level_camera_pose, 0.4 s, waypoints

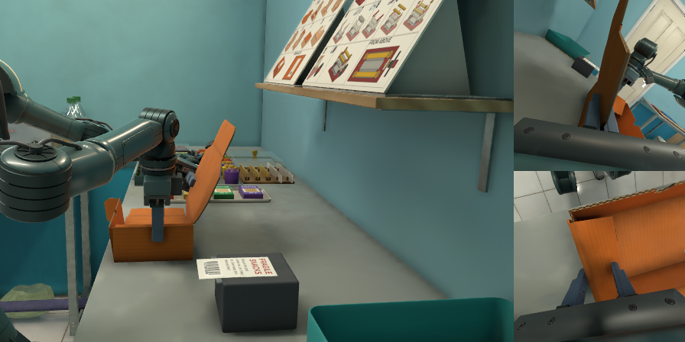R -182 301 916, -3 99 13, -16 -13 98, 40. L -136 253 1128, 18 2 -98, -90 -40 -17, 2. Base. Camera 361, 1 19 98, 100 -4 0
R455575479497599513484487598040 L466563532518502402410460483002 B500500500

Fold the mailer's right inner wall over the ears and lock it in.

R455583478499600500484500599035 L466565532518503402411458483000
